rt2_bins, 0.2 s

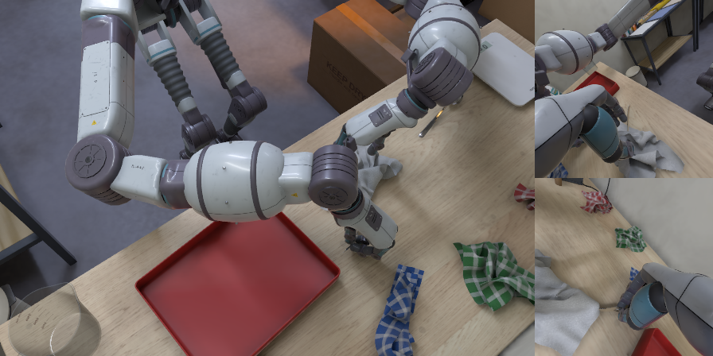R 872 -98 883, -16 -7 -98, 88 44 -18, 0, tips 19 47 153, 29 64 154, 6 61 150. L 727 26 924, 0 0 -100, 25 97 0, 44, tips 21 -25 153, 29 -90 154, 6 -90 155. Base. Camera 1069 -467 1790, -41 29 -87, 58 82 0

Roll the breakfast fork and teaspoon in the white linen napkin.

0 128 128 128 128 128 128 255 128 128 128 128 128 128 128 128 128 128 128 129 128 128 131 161 128 128 128 128 128 128 128 128 128 128 128 128
